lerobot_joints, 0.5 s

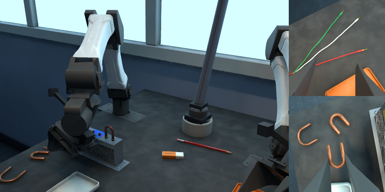R joints 33 30 85 67 115 -60, 429 -192 71, 20 -38 -90, -98 -8 -18, 31. L joints -32 -42 160 29 58 120, 307 308 87, 67 -21 -71, -52 -82 -25, 75. Camera 820 448 507, -71 -59 -38, -64 77 -1
{"right_j1.pos": 32.6, "right_j2.pos": 30.5, "right_j3.pos": 84.9, "right_j4.pos": 67.2, "right_j5.pos": 115.3, "right_j6.pos": -59.6, "right_grip.pos": 41, "left_j1.pos": -31.6, "left_j2.pos": -42.0, "left_j3.pos": 159.8, "left_j4.pos": 29.0, "left_j5.pos": 57.7, "left_j6.pos": 120.0, "left_grip.pos": 100}

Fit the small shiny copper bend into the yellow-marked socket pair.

{"right_j1.pos": 29.9, "right_j2.pos": 13.3, "right_j3.pos": 98.8, "right_j4.pos": 57.6, "right_j5.pos": 112.5, "right_j6.pos": -42.5, "right_grip.pos": 34, "left_j1.pos": -31.6, "left_j2.pos": -42.0, "left_j3.pos": 159.8, "left_j4.pos": 29.0, "left_j5.pos": 57.7, "left_j6.pos": 120.0, "left_grip.pos": 100}
